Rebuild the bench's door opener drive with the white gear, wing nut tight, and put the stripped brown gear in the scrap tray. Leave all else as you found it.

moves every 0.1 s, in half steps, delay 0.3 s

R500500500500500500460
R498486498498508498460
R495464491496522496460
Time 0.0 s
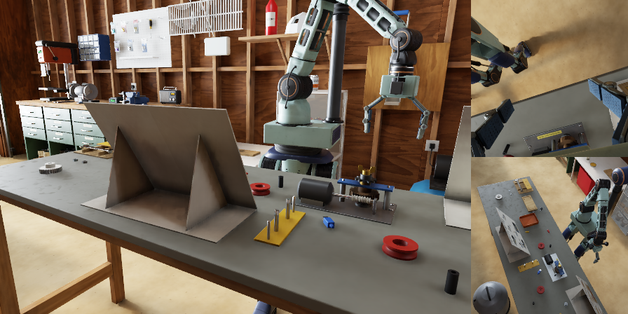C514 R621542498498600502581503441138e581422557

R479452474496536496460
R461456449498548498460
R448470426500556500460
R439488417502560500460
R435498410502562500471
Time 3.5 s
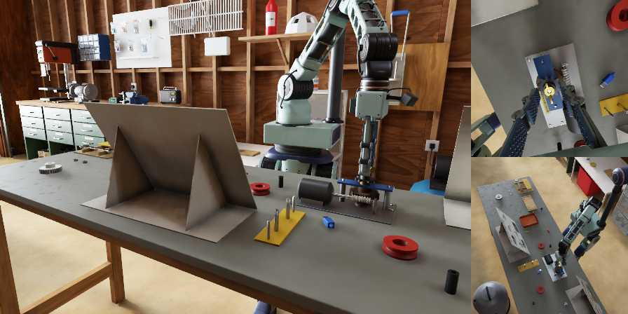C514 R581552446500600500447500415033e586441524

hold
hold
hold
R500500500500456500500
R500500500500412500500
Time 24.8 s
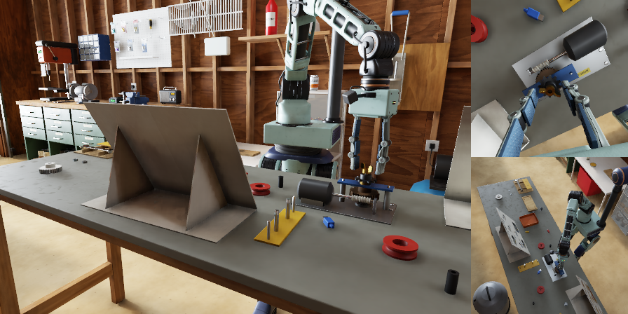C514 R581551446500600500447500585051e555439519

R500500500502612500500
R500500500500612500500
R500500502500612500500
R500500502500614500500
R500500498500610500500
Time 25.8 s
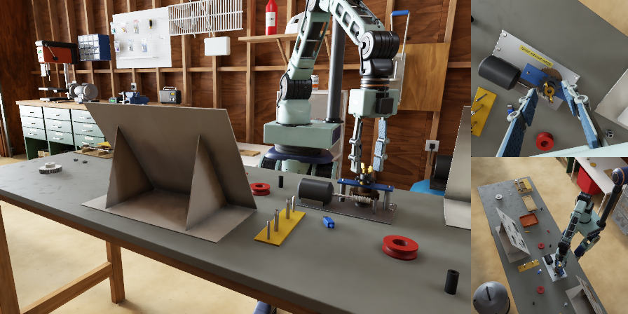C514 R581551446500600500600500503051e570438522

R498500500500610500500
R500502500500610500500e536504504
R500502502500610500500
R500500500502610500500
R500500500502610500500
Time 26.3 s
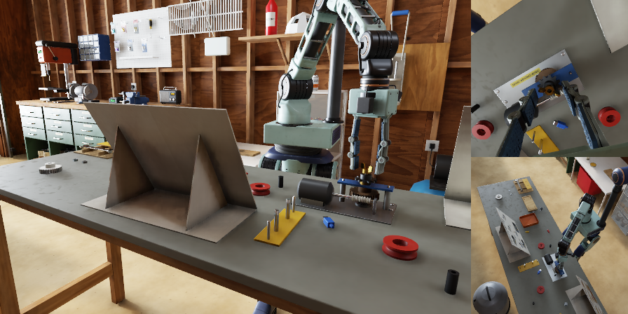C514 R581551446501600500553500415051e578438523

R500500500500612502500
R500500500500610502500
R500500500500610500500
R500502500500612500500
R500500500500604500460
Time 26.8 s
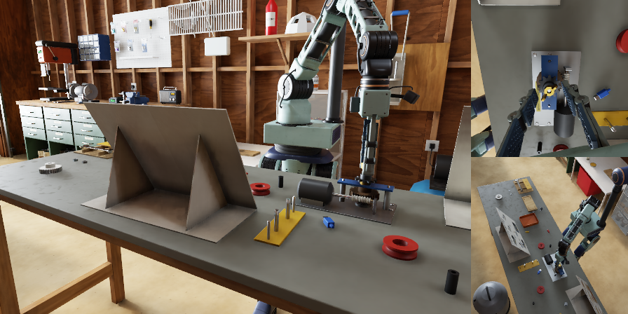C514 R581551446500600500454500411051e586440524

R500500500500564500460
R500500500500522500460
R498500500500504500463
hold
hold
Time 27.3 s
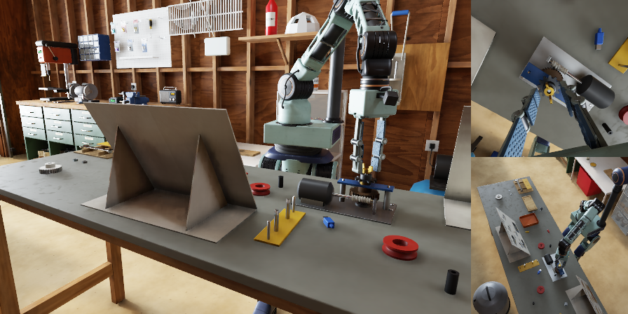C514 R581551446501600500404500473031e591442524

hold
hold
R498500500500452500500
R498500500500406500500
R500500500500390500500
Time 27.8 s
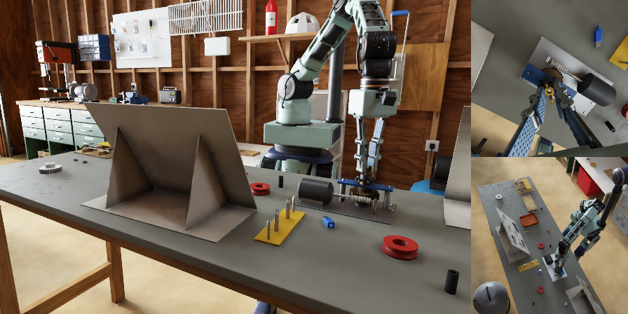C514 R581551446501600500404501473018e591442524

R500500500500390500500
R500500500500390500500
R500500500498390500500
R500500500498386500500
R500500500500388500500
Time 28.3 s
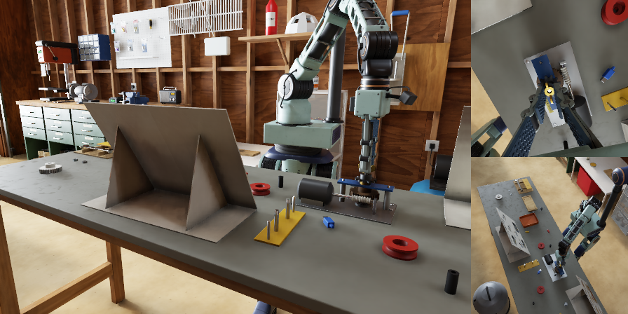C514 R581551446500600500457500410018e583440523

R500500500500388500500e476496497
R500498500500388498500
R500498500500386500500
R500498500500388500500
R500498500500388498500
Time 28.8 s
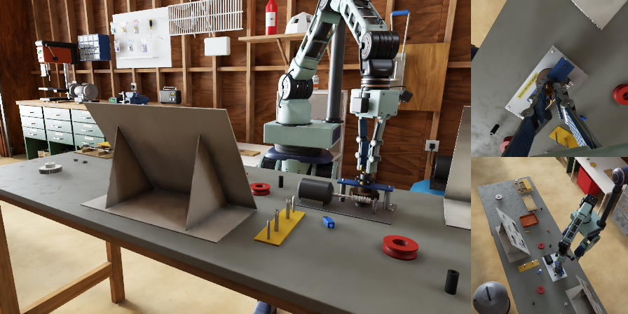C514 R581551446500600500557500418018e576438523

R500498500500390498500
R500498500500388500500
R500498500500388500500
R500498500500388498500
R500498500498388498500
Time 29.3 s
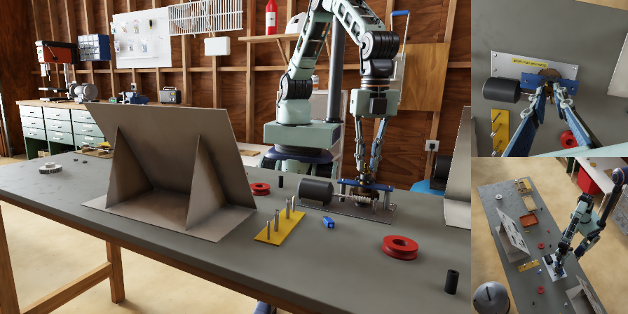C514 R581551446500600500600500508018e568438521

R500498500498388500500
R500498500500390500500
R500498500500388500500
R500498500498388500500e476504495
R500498500500390500500
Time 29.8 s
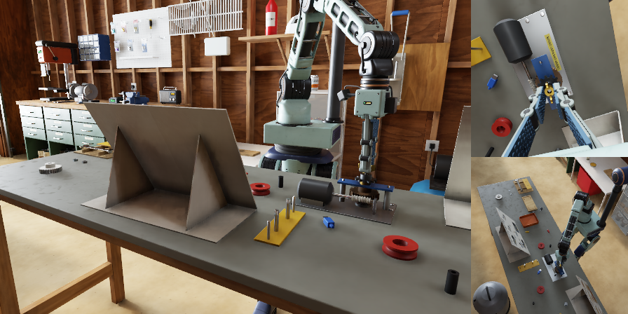C514 R581551446500600500543500590018e560438520

R500498500500388500500
R500498500498388498500
R500498500498386498500
R500498498498388500500
R500498498498390500500
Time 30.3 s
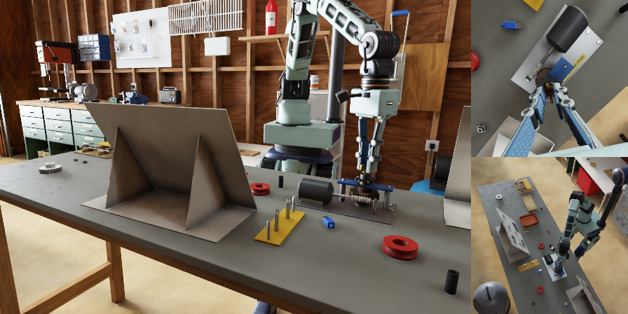C514 R581551446500600500443500582018e552440518

R500498498498388500500
R500496498500396500500
R500496498500436498500
hold
hold
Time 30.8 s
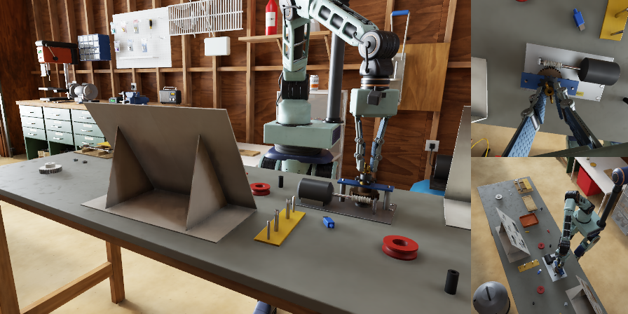C514 R581551446500600500400500492018e544443516

R502498498498500500500
hold
hold
R500498498500502500533
hold
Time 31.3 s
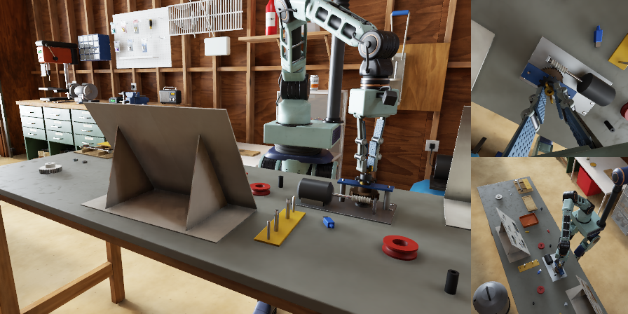C514 R581551446500600500404500472018e543444516

R500498500
hold
hold
hold
R500500500500508500500
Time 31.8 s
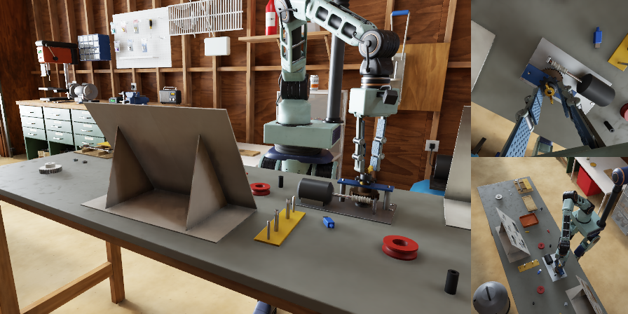C514 R581550446500600500404500473046e543444516

R500500500500544500500
R502500500500582500500
R502500500500600500500
R500500500500604500500
R498500500500606500500
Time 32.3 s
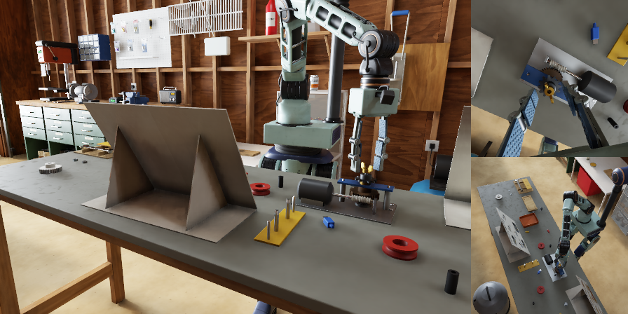C514 R581550446500600500400500496051e546442517

R500500500500602500500
R500500500502602500500
R500500500502604500500
R500500500500606500500e535490508
R500500500500604500500
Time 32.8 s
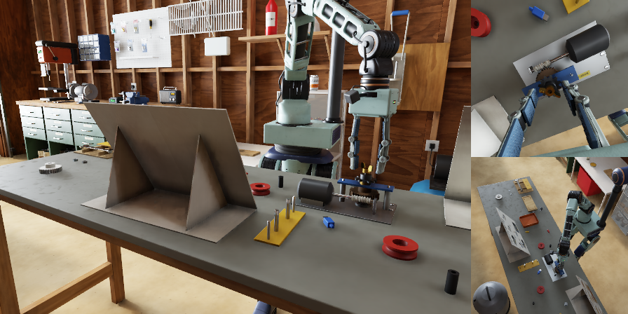C514 R581550446500600500440500580051e553440519

R500500500500604500500
R498502500500604500500
R500500502502602500500
R500500500502606500500
R500500498500604500500
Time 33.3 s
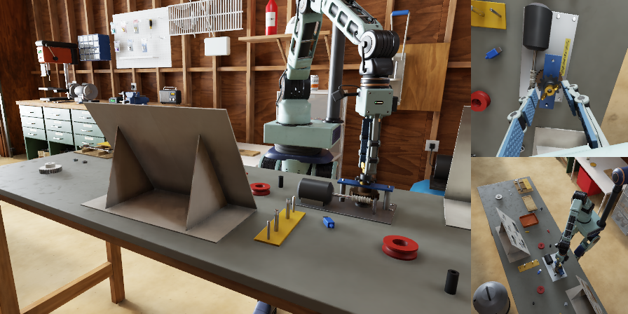C514 R581550446500600500533500594051e561438520

R500500500500596500500
R500498502500560500500
R500500500500522500500
hold
R500500500500500500460
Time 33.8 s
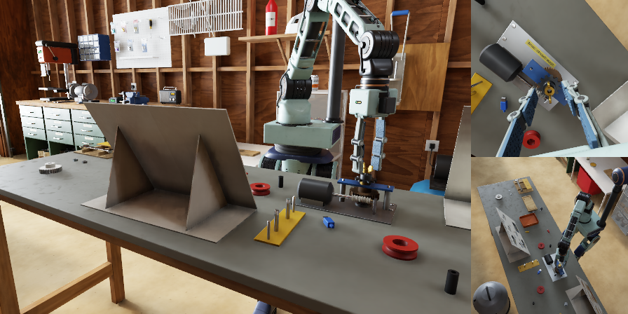C514 R581550446501600500595499530051e567437522

R500500500500498500460
R500500500500498500460
R500500500500500500461
hold
hold
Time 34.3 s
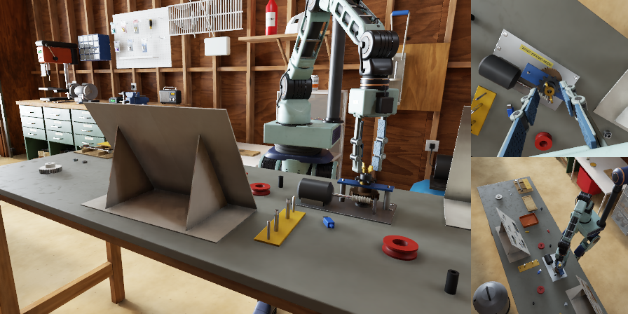C514 R581550446501600500596499527032e567437521

hold
hold
hold
hold
R500498500500462500500
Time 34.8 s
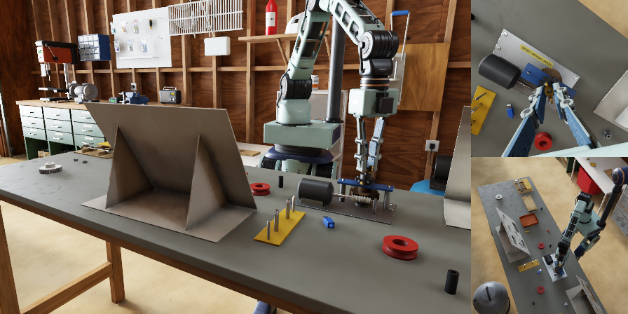C514 R581550446501600500596499527018e567437521

R500498500500424500500
R500498500500408500500
R500498500500408500500
R500498500498408500500
R500496500498414500500
R500494500500448500500
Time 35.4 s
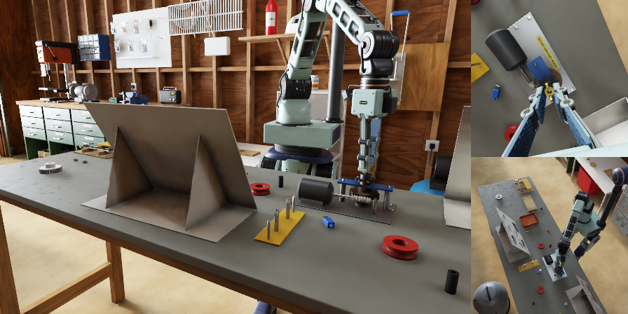C514 R581550446501600500563499578018e563438520

R500494500
R500498500500498500500
hold
hold
R500494500
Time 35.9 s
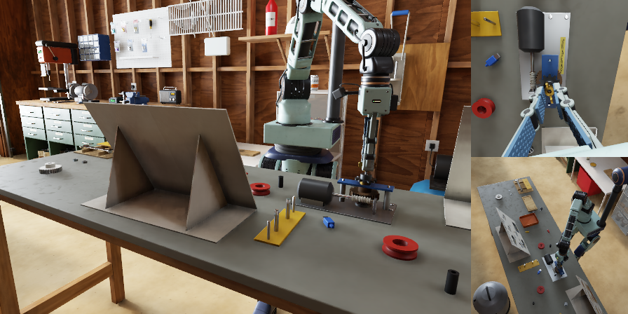C514 R581549446500600500526500596018e560438520

R504488502
R517484512500504500500
R536486522500508500500
R559490535500510502500
R572496544500512502500
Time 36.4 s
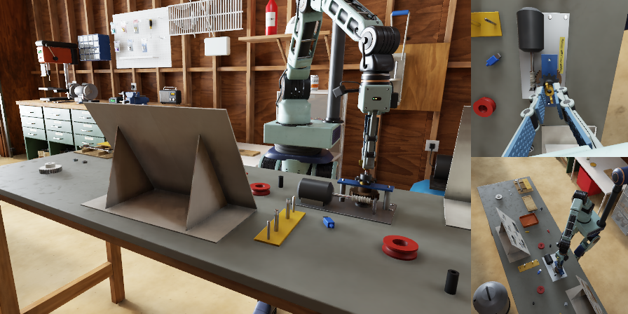C514 R583547447501600500528500596018e560437522

R575508547500514500500
R568524544502516498500
R547552529502516498500
R526576517500514500500
R511584507500512498500
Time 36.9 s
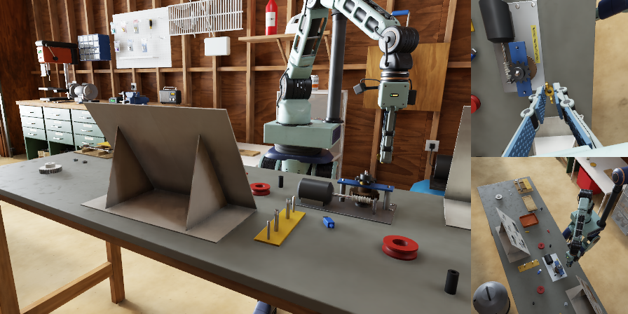C514 R600549458500600500539500592018e568434526

R504578502500512498500
R498566500500512500500
R500548500498508500500
R502534500
R500524500
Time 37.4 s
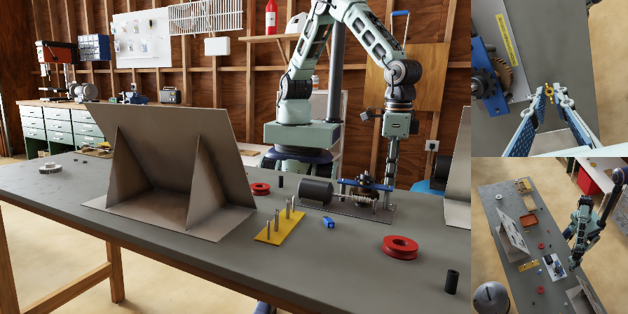C514 R604569460500600501550499586018e573441518

hold
hold
R500502500
R500500500500500500513
R500498500
hold
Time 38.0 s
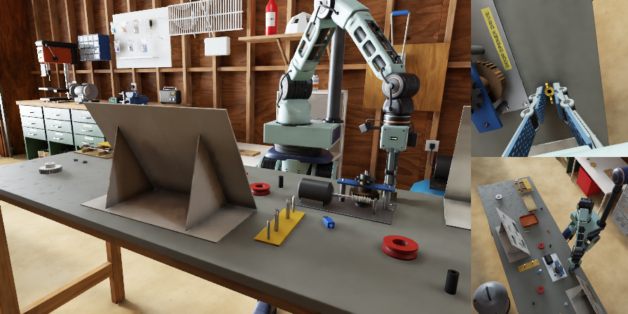C514 R604574460500600500552500586018e574443516

hold
R498496500500500500515
R498480500
R500460500e502482522
R500438500e498472532
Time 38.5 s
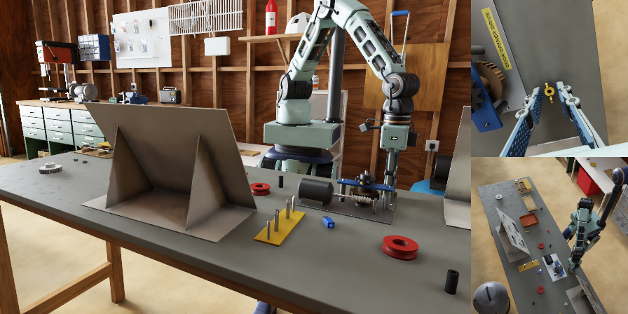C514 R604573460500600500552500586033e574443516

R500422500
R496412498
R489414493
R464438478
R440468463
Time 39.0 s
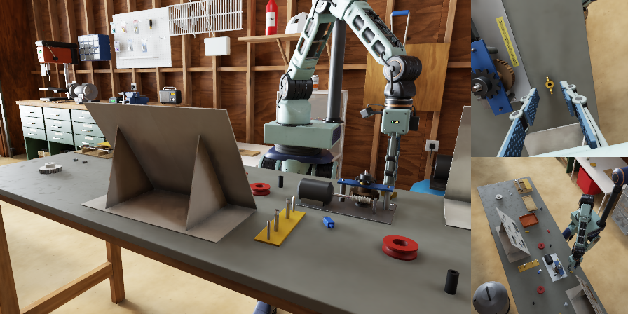C514 R604558460501600500552500586046e572436525

R423488453
R421500451
R436516461
R449528468
R472532483
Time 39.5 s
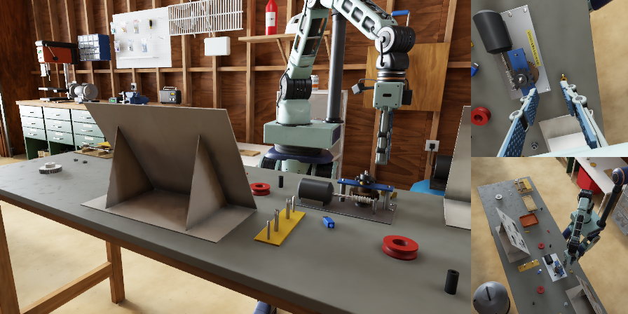C514 R590547452501600500552500586046e565435524

R489530493
R498522498
R500516500
hold
hold
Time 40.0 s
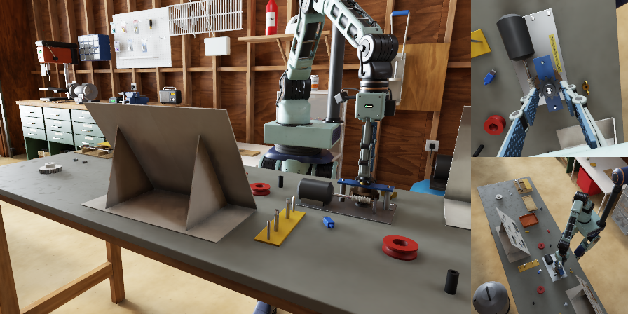C514 R581554446501600500552499586046e562439519

R500500500
R500500500500500500460
R500500500500500500460
R500500500500500500460
R500500500500500500465
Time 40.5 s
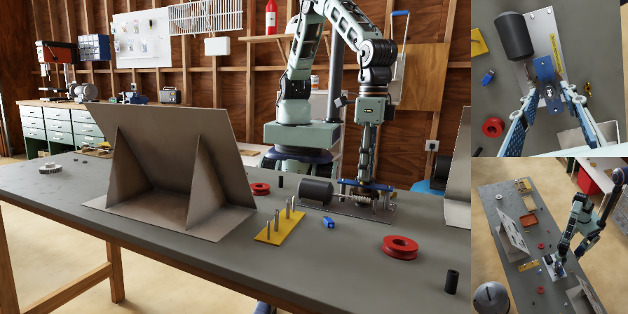C514 R581555446500600500552500586044e562439519

hold
hold
hold
hold
R500492500
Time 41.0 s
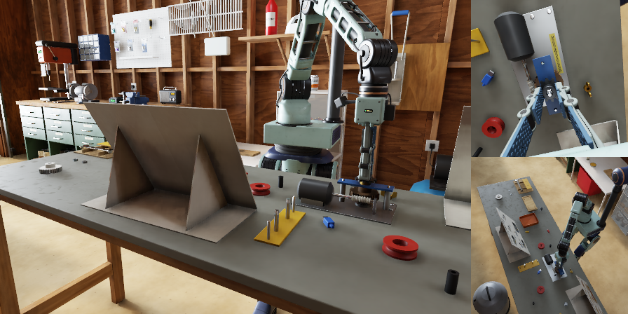C514 R581555446501600500552500586026e562439519

R500482500
R500464500
R502452504
R512460523
R521476547
R534490574
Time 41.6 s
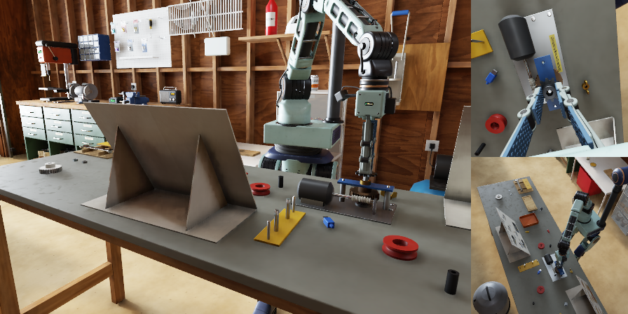C514 R581548446501600500552500586026e562437522

R539504589
R535536580
R526568557
R515590532
R505590509
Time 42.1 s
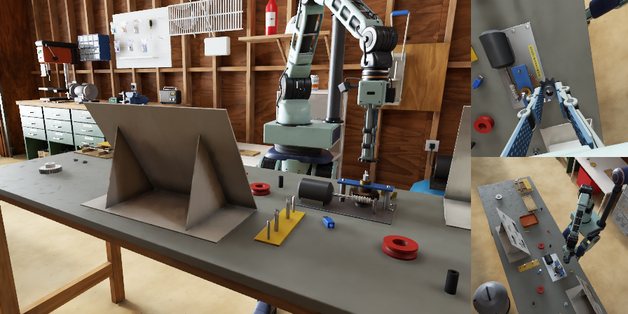C514 R589548465500600499552501586026e564429533

R500578502
R500560500
R500538500
R500524500
R500512500
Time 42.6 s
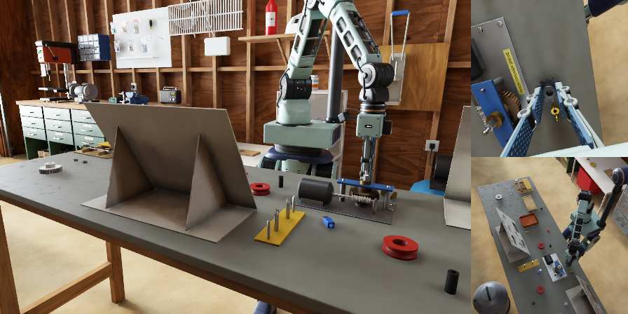C514 R591570468500600500552499586026e567436523

hold
hold
R500500500
R500498500500500500513
hold
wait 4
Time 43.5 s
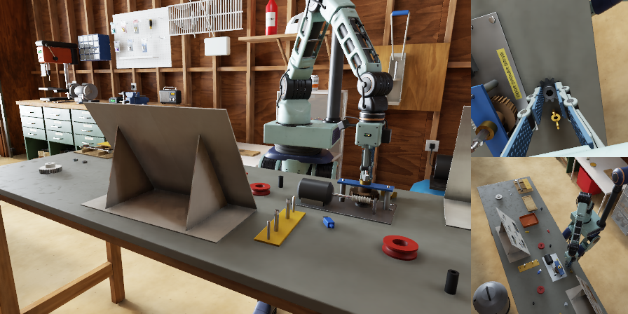C514 R591573468500600500552500586027e568437522

R500498500500500500511
R500480500
R500458500
R500436500
R498422498
